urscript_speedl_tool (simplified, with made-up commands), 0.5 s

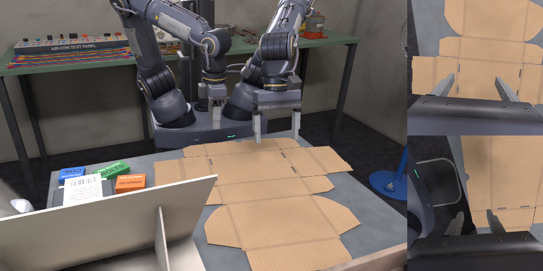R 28 406 853, 0 100 0, 16 0 -99, 51. L 184 393 727, 4 97 -25, -99 0 -16, 90. Base. Camera 495, 0 47 88, 100 1 0

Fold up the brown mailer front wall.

right: speedl(in_tool([0.000, -0.003, -0.001, 0.00, 0.00, 0.00]), a=5)
right: rq_move(138)
left: speedl(in_tool([0.000, 0.003, 0.000, 0.00, 0.00, 0.00]), a=5)
left: rq_move(46)
set_base([0.000, 0.000, 0.000])
